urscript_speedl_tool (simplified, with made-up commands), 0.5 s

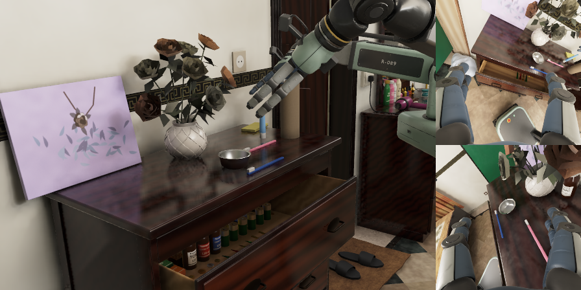R 151 209 1422, -61 48 -63, -50 38 78, 126, tips 0 -75 146, 12 74 147, -12 74 147. L 102 129 849, -55 63 55, 49 -29 82, 126, tips 0 75 145, 12 -74 147, -12 -74 147. Camera 1360, -1 27 96, 100 5 0

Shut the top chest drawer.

right: speedl(in_tool([0.000, 0.000, 0.001, 0.00, 0.00, 0.00]), a=5)
right: rq_move(0)
right: set_thumb([0.000, 0.000, 0.000])
right: set_index([0.000, 0.000, 0.000])
right: set_middle([0.000, 0.000, 0.000])
left: speedl(in_tool([-0.058, -0.007, 0.063, 0.09, -0.02, -0.06]), a=5)
left: rq_move(38)
left: set_thumb([0.000, -0.026, 0.000])
left: set_index([0.000, 0.027, 0.001])
left: set_middle([0.000, 0.027, 0.001])
